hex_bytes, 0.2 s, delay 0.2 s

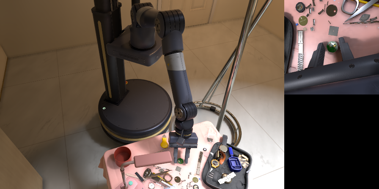R 167 810 411, -2 89 -46, -100 -1 3, 34. Camera 1448, 0 71 70, 100 0 0

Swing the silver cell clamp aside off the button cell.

7FB7FF800800800800B6C
